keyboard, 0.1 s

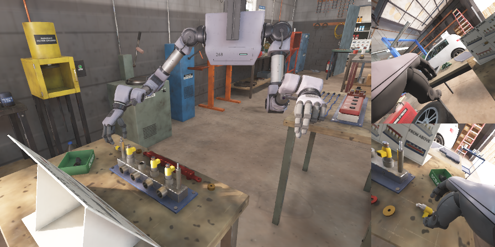R -328 437 889, 16 98 -13, -63 1 -77, 54, tips 15 12 124, 24 81 125, 5 81 125, -11 40 66, -27 37 59. L 329 270 568, -28 79 -55, 36 62 70, 36, tips 15 -22 124, 23 -72 125, 5 -72 125, -11 -40 66, -27 -37 59. Base. Camera 495, -1 38 92, 100 3 0

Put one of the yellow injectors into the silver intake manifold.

R> f10 x3 thumb 0 2 0 index 0 -2 0 middle 0 -2 0 L> x1
